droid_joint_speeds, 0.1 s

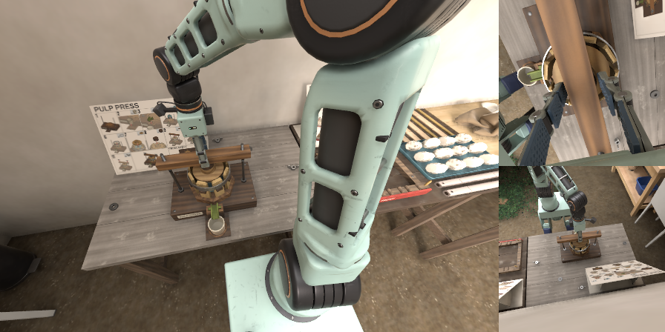R joints 6 13 37 109 -10 60 -55, 412 191 237, 3 0 -100, 100 0 3, 52. Torso joints 338. Base. Camera -5 121 669, 62 -12 -78, -19 -98 0

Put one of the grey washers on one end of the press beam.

[0.01, -0.04, 0.01, -0.03, 0.03, 0.06, -0.03, 0.63, 0.000, 0.000, 0.000, 0.00]
